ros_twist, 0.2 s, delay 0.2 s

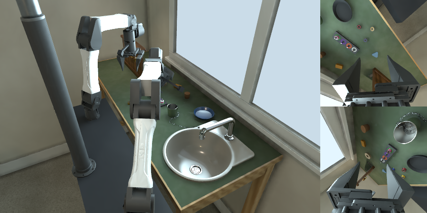R 433 221 967, 42 60 -68, -77 -16 -61, 75. L 317 419 1002, -1 0 -100, -79 61 1, 75. Camera -31 -626 1538, 36 72 -59, 89 -46 -2

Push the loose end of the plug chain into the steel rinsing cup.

right_twist: {linear: {x: 0.000, y: 0.000, z: 0.000}, angular: {x: 0.00, y: 0.00, z: 0.00}}
right_gripper: {position: 0.075}
left_twist: {linear: {x: 0.000, y: 0.000, z: 0.000}, angular: {x: 0.00, y: 0.00, z: 0.00}}
left_gripper: {position: 0.075}
